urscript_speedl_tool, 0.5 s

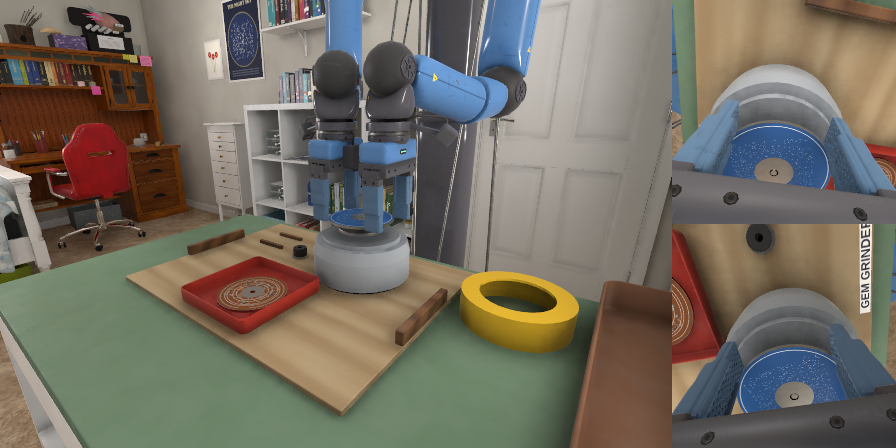R -2 171 627, -1 100 2, 63 0 78, 77. L 82 171 560, 2 100 -1, -63 1 -78, 77. Base. Camera 295, -1 31 95, 100 2 0

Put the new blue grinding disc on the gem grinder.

speedl(in_tool([0.000, 0.001, 0.027, 0.01, 0.00, 0.00]), a=5) # right
rq_move(10) # right
speedl(in_tool([-0.001, 0.001, 0.027, -0.01, 0.00, 0.00]), a=5) # left
rq_move(11) # left
set_base([0.000, 0.000, 0.000])
